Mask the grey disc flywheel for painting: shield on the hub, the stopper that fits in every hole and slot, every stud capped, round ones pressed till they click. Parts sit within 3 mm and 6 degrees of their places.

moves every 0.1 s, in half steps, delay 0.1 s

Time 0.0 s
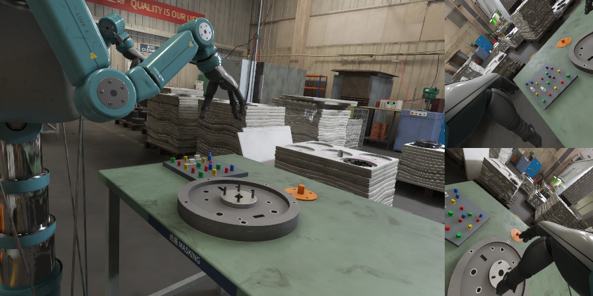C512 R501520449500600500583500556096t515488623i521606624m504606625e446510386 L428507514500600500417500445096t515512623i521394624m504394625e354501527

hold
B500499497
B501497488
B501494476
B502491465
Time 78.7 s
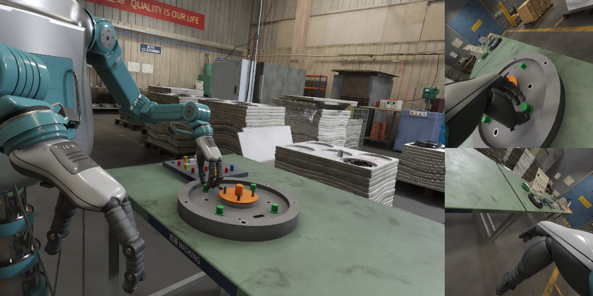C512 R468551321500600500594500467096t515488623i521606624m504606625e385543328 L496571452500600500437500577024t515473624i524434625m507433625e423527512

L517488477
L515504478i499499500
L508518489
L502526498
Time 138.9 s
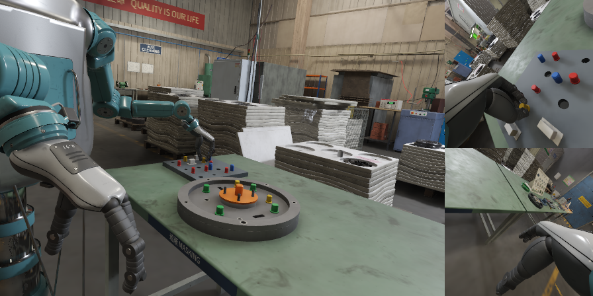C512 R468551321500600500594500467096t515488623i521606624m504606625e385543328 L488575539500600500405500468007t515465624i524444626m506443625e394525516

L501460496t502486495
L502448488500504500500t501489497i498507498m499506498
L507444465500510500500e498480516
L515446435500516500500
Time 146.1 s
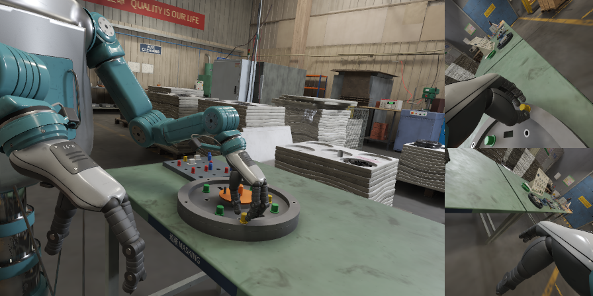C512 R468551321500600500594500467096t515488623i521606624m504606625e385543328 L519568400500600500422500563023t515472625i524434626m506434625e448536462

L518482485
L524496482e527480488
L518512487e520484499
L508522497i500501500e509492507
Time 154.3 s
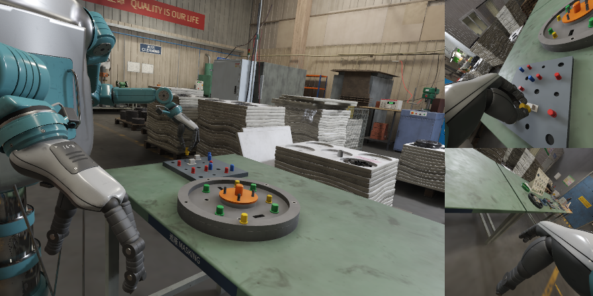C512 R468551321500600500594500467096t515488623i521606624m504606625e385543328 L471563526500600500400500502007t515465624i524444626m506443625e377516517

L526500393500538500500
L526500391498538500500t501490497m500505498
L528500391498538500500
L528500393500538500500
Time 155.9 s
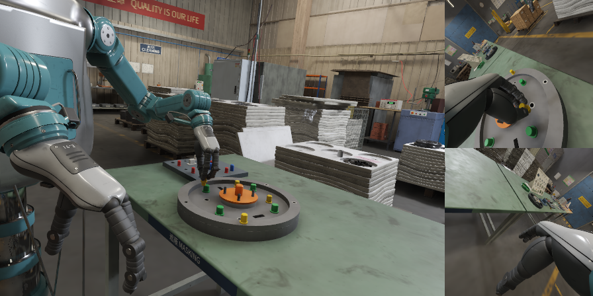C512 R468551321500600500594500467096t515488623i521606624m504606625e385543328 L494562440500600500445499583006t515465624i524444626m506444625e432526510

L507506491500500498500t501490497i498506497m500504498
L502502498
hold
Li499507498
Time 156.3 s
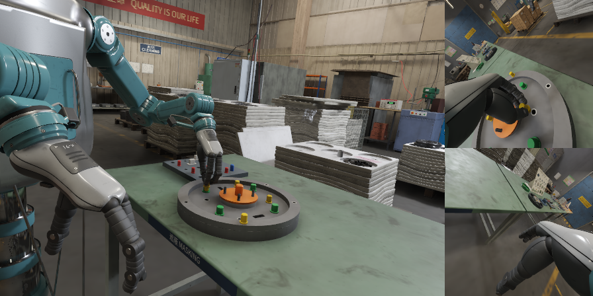C512 R468551321500600500594500467096t515488623i521606624m504606625e385543328 L496564437500600500445500583006t515465624i524444625m506444625e433527507

hold
hold
hold
L498514500
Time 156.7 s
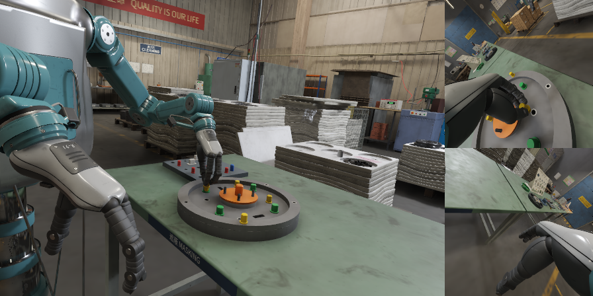C512 R468551321500600500594500467096t515488623i521606624m504606625e385543328 L496564437500600500445500583006t515465624i525444626m506444625e433527507

L496530501
L500530500
L506522497
L508516497
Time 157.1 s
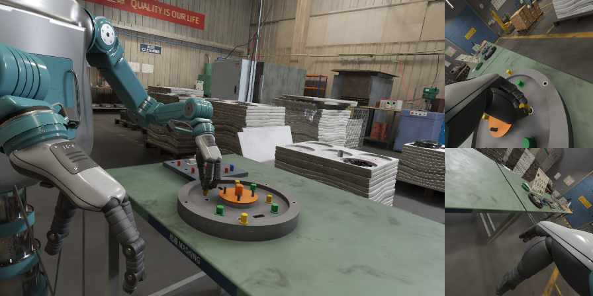C512 R468551321500600500594500467096t515488623i521606624m504606625e385543328 L495568437500600500445500583006t515465624i525444626m506444625e432528507

L508514497
L504512499
L500510500
hold
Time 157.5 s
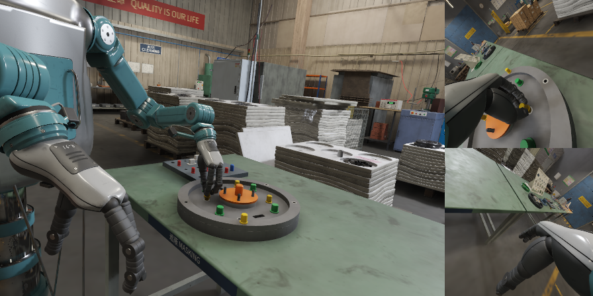C512 R468551321500600500594500467096t515488623i521606624m504606625e385543328 L497571436500600500445500583006t515465624i525444626m506444625e432529505

L500502500
hold
hold
L500504500t501495499i499503499m500502499
L500506500t500499500i500501500m500501500
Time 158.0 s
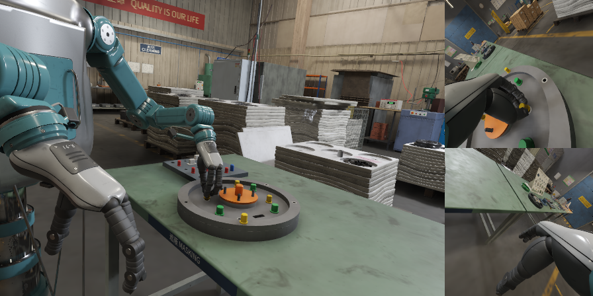C512 R468551321500600500594500467096t515488623i521606624m504606625e385543328 L497572436500600500445500583006t515465624i525444626m506444625e432530505

Lt500501500i500499500m500499500
Lt500501500i500498500m500498500
Lt500502500i500497500m500497500
Lt500503500i500497500m500497500
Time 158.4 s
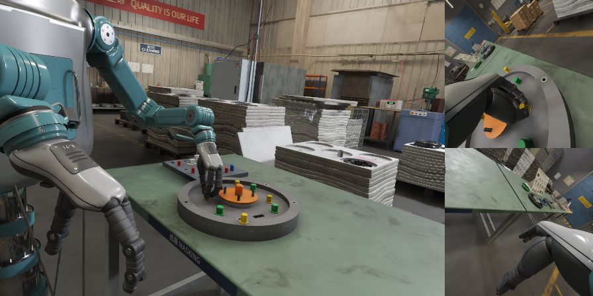C512 R468551321500600500594500467096t515488623i521606624m504606625e385543328 L497573436500600500445500583010t515467624i525442626m506442625e432530505

L500496500t500506500i500492500m500493500
L500490500t500504500i499493500
L502480498i499495500e505502495
L505474491
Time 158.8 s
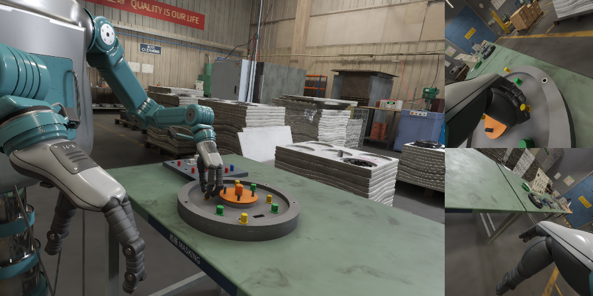C512 R468551321500600500594500467096t515488623i521606624m504606625e385543328 L497572436500600500445500583022t515472625i524435626m506435625e432530505

L511482482
L517496477
L512512484
L505522493
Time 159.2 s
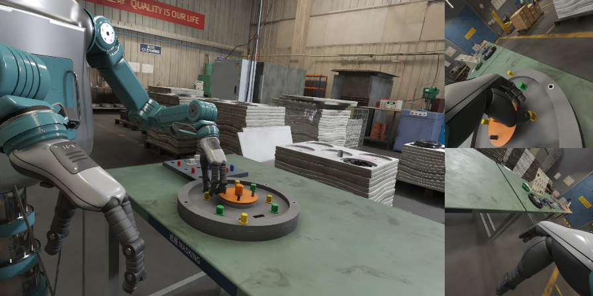C512 R468551321500600500594500467096t515488623i521606624m504606625e385543328 L499569433500600500445500583023t515472624i524434626m506435625e435531502

L500528498
L498536500t500499500
L498536502
hold
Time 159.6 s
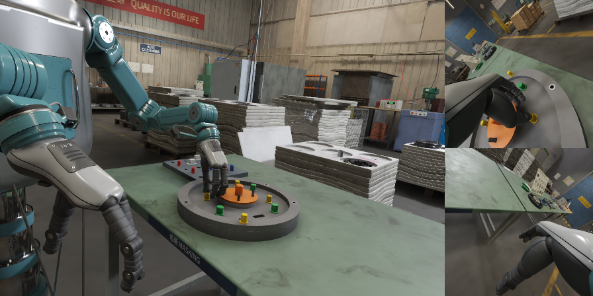C512 R468551321500600500594500467096t515488623i521606624m504606625e385543328 L500570432501600500445501583025t515474624i524434626m506435625e435531501

Lt500497500
hold
Lt500496500
L496526503
L496510503
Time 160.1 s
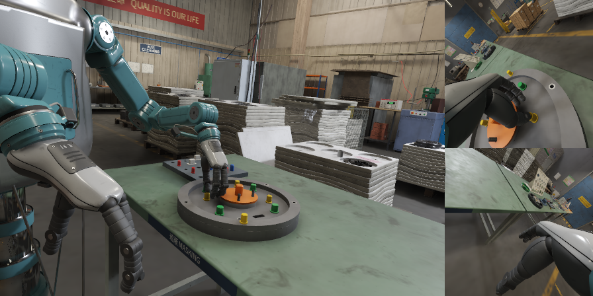C512 R468551321500600500594500467096t515488623i521606624m504606625e385543328 L500570432500600501445499583024t515473624i524434626m506435625e436531501

L498494500t500496500
L498480500
L495470509498498498500t500499500
L492472527498496498500t500502500
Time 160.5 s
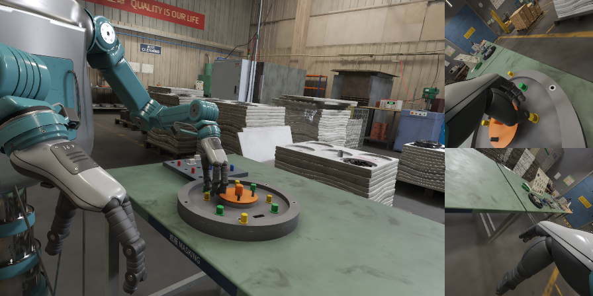C512 R468551321500600500594500467096t515488623i521606624m504606625e386543328 L499568433500600500445500583020t515469624i524434626m506435625e436531501

L486480555498490500500
L480490582500482500500
L474498599500478500500e433468565
L471500603500478500500e424466560
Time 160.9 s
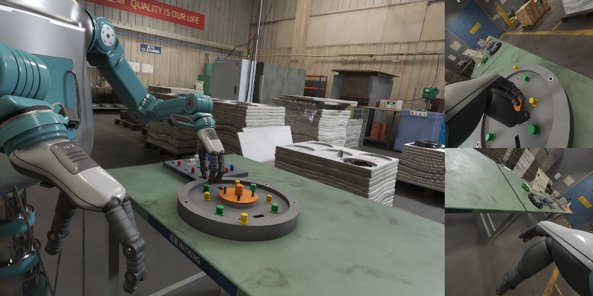C512 R468551321500600500594500467096t515488623i521606624m504606625e385543328 L496564445500600500437500578022t515471624i524434626m506435625e430526510

L471502605500476500500e421466552
L471502605502476500500e419468542
L469502606502476502500e418472531
L469502606500476502500e420476520
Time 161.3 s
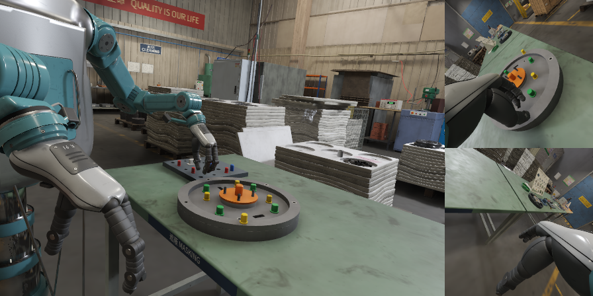C512 R468551321500600500594500467096t515488623i521606624m504606625e385543328 L490564467501600500425501566022t515471624i524434626m506435625e414519521

L472502607500476500500e421482510
L472502607502476500500
L473508601502478502500
L475518591502484502500
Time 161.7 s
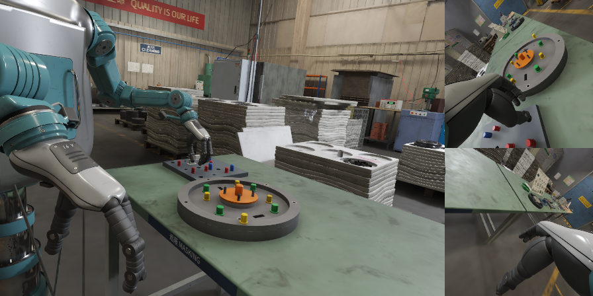C512 R468551321500600500594500467096t515488623i521606624m504606625e385543328 L484564489500600499415501552022t515471624i524434626m506435625e397515524

L482528567502490500500
L490534538
L496528515500498500500
L500516502
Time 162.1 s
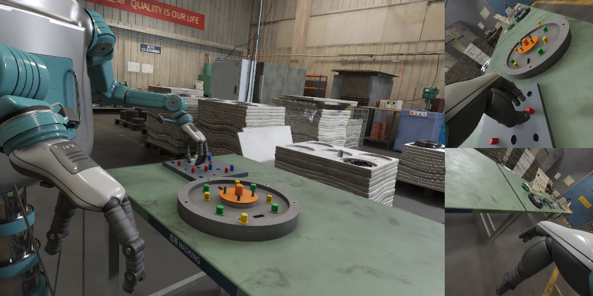C512 R468551321500600500594500467096t515488623i521606624m504606625e385543328 L480570501500600500412500547022t515471624i524434626m506435625e389514523

hold
hold
hold
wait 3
L500508500
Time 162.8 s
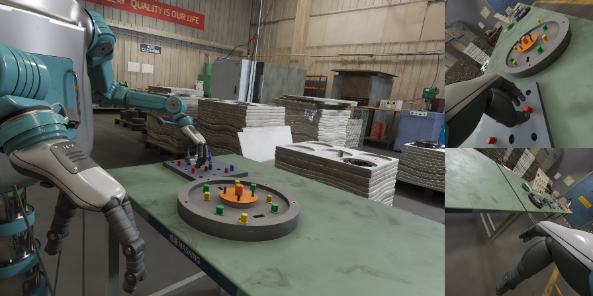C512 R468551321500600500594500467096t515488623i521606624m504606625e385543328 L480571501500600500412500547022t515471624i524434626m506435625e389515523

L500516500
L500520500
L500518500
L500512500
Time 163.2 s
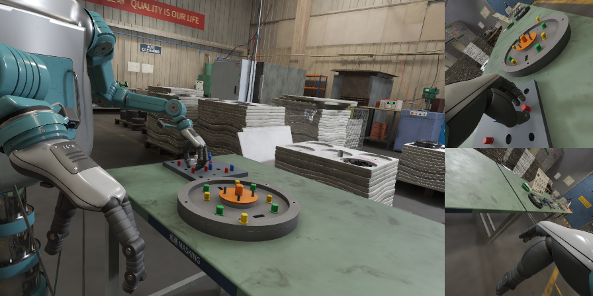C512 R468551321500600500594500467096t515488623i521606624m504606625e385543328 L480574501500600500412500547022t515471624i524434626m506435625e390516522

hold
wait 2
Lt500496500i500507499m500505500
hold
Lt500496500i500506500m500505500
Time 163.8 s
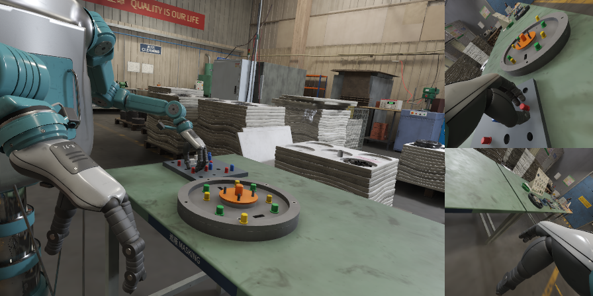C512 R468551321500600500594500467096t515488623i521606624m504606625e385543328 L480575501500600500412500547021t515471624i524435626m506435625e390516522

Lt500496500i500504500m500505500
Li500504500m500505500
Lt500496500i500506500m500505500
Lt500496500i500505500m500505500
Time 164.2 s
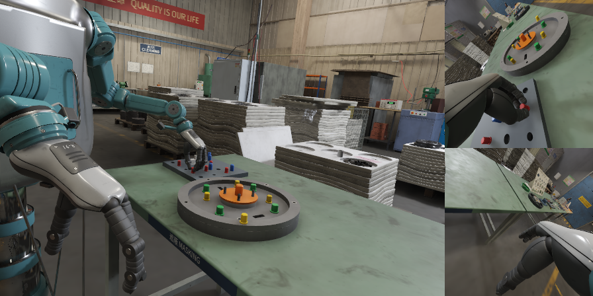C512 R468551321500600500594500467096t515488623i521606624m504606625e385543328 L480575501500600500412500547009t515466624i524442625m506442625e390516522

Lt500501500i499500500m500505500
Lt500497499i499503499m500501499
L498502500t501490497i499506498m500503498
Lt501487496i499507498
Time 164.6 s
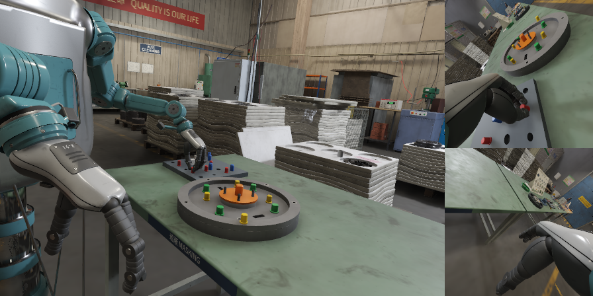C512 R468551321500600500594500467096t515488623i521606624m504606625e385543328 L480575501500600500412500547007t515467625i524444626m506446626e390516522

Lm500504498
L500492500i498507498m500505498
L500478500
L506460497i498508497
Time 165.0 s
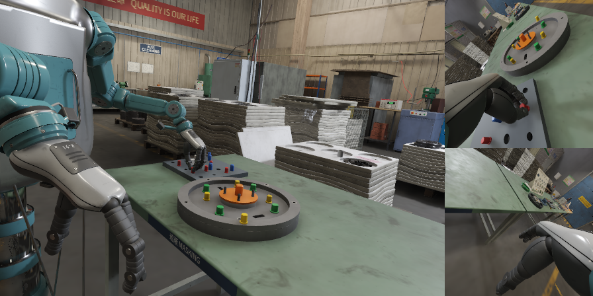C512 R468551321500600500594500467096t515488623i521606624m504606625e385543328 L480575501500600500412500547004t515464624i524445626m506445625e390516522

L511448490500498500500
L530444473500496500500
L555450451500494500500
L577462434500492500500
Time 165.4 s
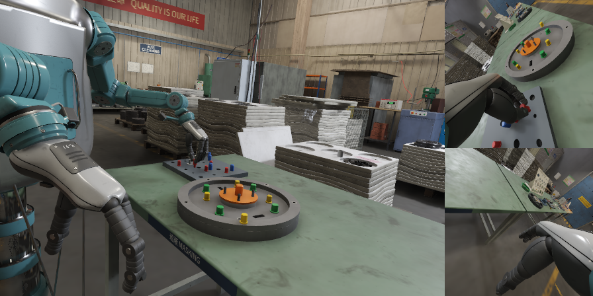C512 R468551322500600500594500467096t515488623i521606624m504606625e385543328 L483565499500600500411500545004t515464624i524445626m507446625e392514524

L586478426500492500500
L588490424500492500500t502488496m499505497
L589496422500492500500t502486496m499506497
L589498422500490500500t502485495i498508497e607526458
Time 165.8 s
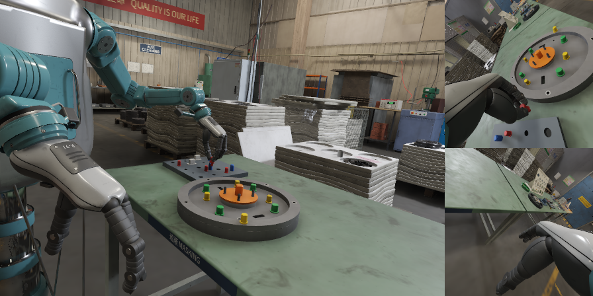C512 R468551321500600500594500467096t515488623i521606624m504606625e385543328 L500560484500600500409500541004t515464624i524445626m507446625e413516524

L589500422500490498500t502484495i498509497m500506497
L587502420498492498500
L587500420498492498500
L589500420500492500500
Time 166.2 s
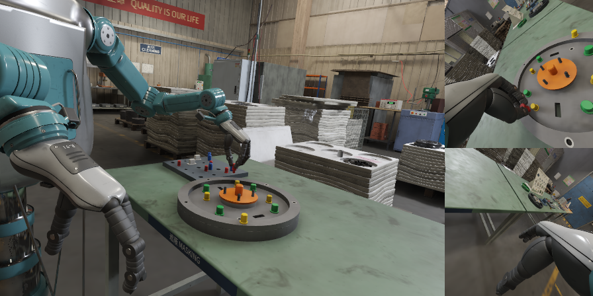C512 R468551321500600500594500467096t515488623i521606624m504606625e385543328 L518560468500600500406500534003t515463624i525445626m507446625e434521513

L589500420500492500500
L589500418500492498500
L587500418500492498500
L585500421500494498500
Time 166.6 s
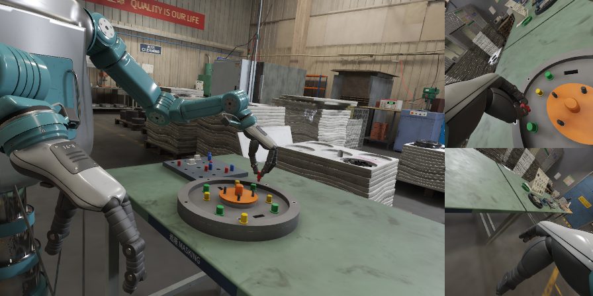C512 R468551321500600500594500467096t515488623i521606624m504606625e385543328 L537560452499600500404499528003t515463624i525445626m507446625e452524494

L582502427500496498500
L568506441
L547514463
L528516484t503485495i497510496m499507496
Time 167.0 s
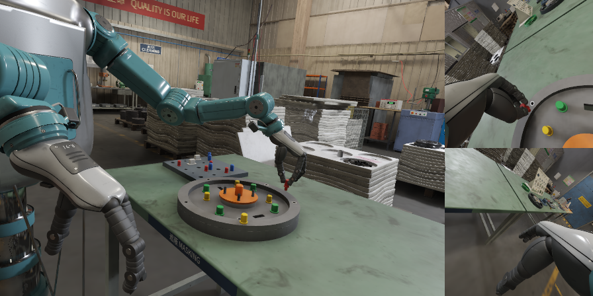C512 R468551321500600500594500467096t515488623i521606624m504606625e385543328 L554560438500600501403499525003t515463624i525445626m507446625e465519475

hold
Lt503490497i497508497m499505498
Li497507497
hold
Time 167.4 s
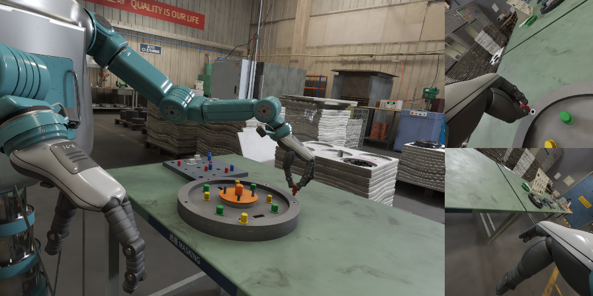C512 R468551321500600500594500467096t515488623i521606624m504606625e385543328 L557562436500600500403500525003t516464624i525446626m506446625e468517471

Lt502489496
hold
hold
Lt501488496i498509497e499504492
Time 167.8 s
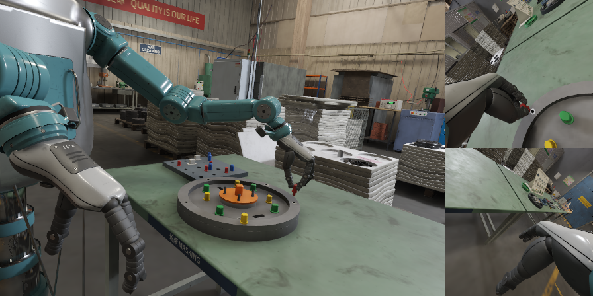C512 R468551321500600500594500467096t515488623i521606624m504606625e385543328 L557562436500600500403500525003t516464624i524445626m506447625e467517471

Le495510481
L500500498m500504498e494514473
Lt501487496i497509496e494514471
Le494512471
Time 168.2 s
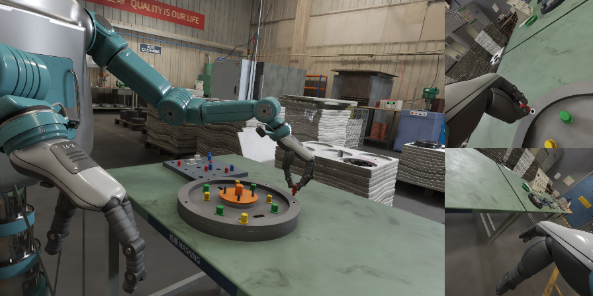C512 R468551321500600500594500467096t515488623i521606624m504606625e385543328 L557562436500600500403500525003t516464624i525445626m506447625e466519468

L500502500i497510496
Lt501486495
Lm500505497
hold
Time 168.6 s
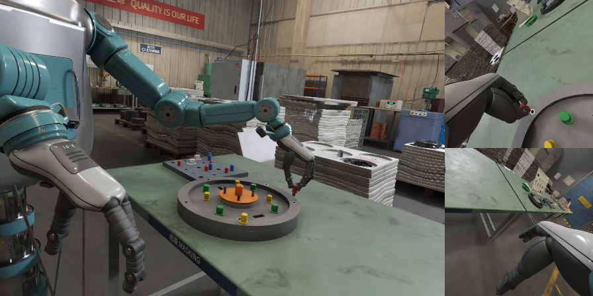C512 R468551321500600500594500467096t515488623i521606624m504606625e385543328 L557562436500600500403500525003t516464624i524445626m506447625e466520464

Lt501485495
hold
hold
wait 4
L498510498
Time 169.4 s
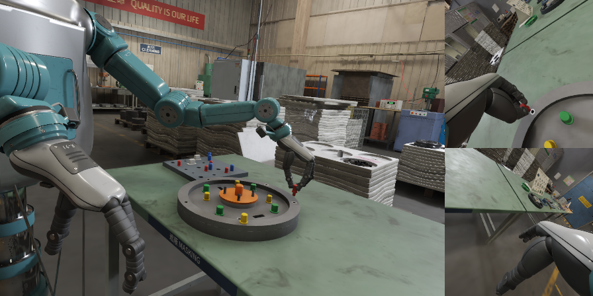C512 R468551321500600500594500467096t515488623i521606624m504606625e385543328 L557562436500600500403500525003t516463624i524445626m506446625e466520464

L496518499
L500522500
L506518501
L508514501
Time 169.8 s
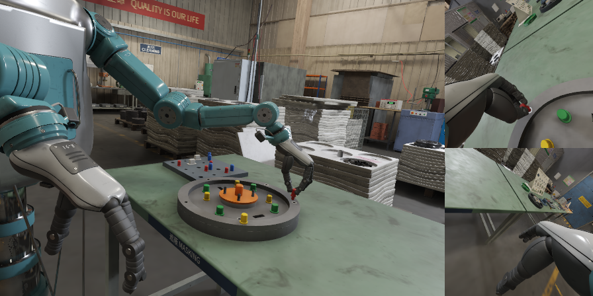C512 R468551321500600500594500467096t515488623i521606624m504606625e385543328 L557565436500600500403500525003t516463624i524445626m506446625e465521464

L507512503
L504512501
L500512500
hold
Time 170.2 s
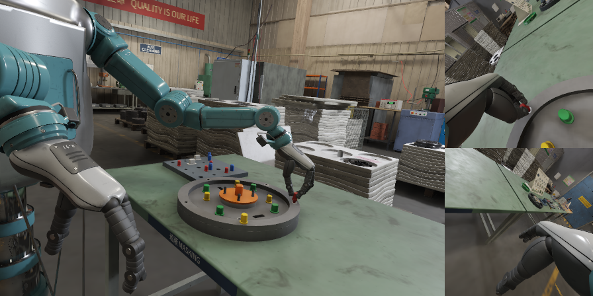C512 R468551321500600500594500467096t515488623i521606624m504606625e385543328 L558568436500600500403500525003t516463624i524445626m506446625e466520463

Lt500486495
hold
hold
L500504500t500493498i499506498m500503499
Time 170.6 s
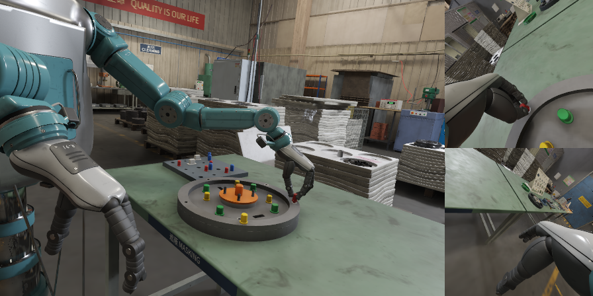C512 R468551321500600500594500467096t515488623i521606624m504606625e385543328 L558568436500600500403500525003t516463624i524445626m506446625e466520463

L500506500t501500500i500500501m500501500
Lt500501500i500499500m500499500
Lt500501500i499498500m500498500
Lt500502500i499498499m500497500
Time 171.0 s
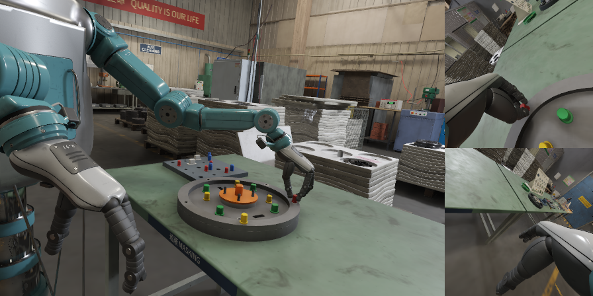C512 R468551321500600500594500467096t515488623i521606624m504606625e385543328 L558569436500600500403500525006t516465624i524443627m506445625e466520463

Lt500502500i500497500m500497500
L500496500t500508500i500490499m500490500
L500490500t500506500i500492499
L504482499t500504500i500495499m500494500
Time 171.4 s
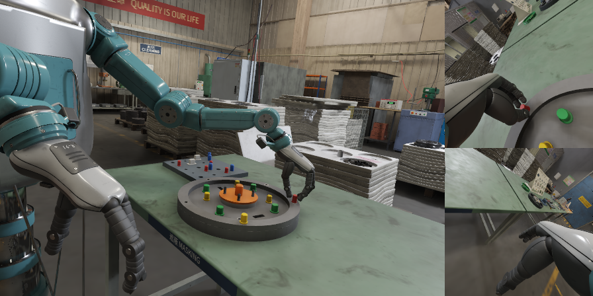C512 R468551321500600500594500467096t515488623i521606624m504606625e385543328 L558569436500600500403500525017t516470624i524437626m506438625e466520463

L510476499
L519482495
L525494492
L519512493
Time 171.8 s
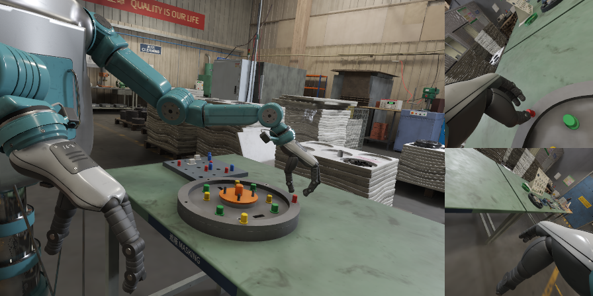C512 R468551321500600500594500467096t515488623i521606624m504606625e385543328 L561565436500600500403500525023t516472624i524434625m506435625e468518462

L508524497
L500536500
L498550502
L497552505500500502500t500497500
